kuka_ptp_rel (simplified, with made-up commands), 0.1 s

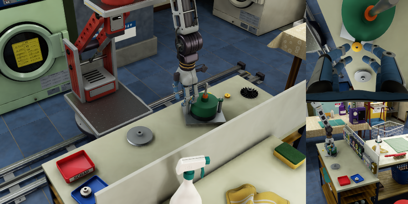R joints 4 62 97 0 21 5, 741 -41 97, 0 0 -100, 99 -17 0, 31, tips 18 -23 147, 18 24 147, -18 22 146, -18 -21 146. Torso joints 565. Base. Camera 1536 -772 911, -64 46 -61, 58 81 0

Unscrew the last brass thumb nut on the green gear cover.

PTP_REL {A1 -0.26, A2 -0.17, A3 0.64, A4 0.13, A5 -0.46, A6 13.06}
GRIP(30.5)
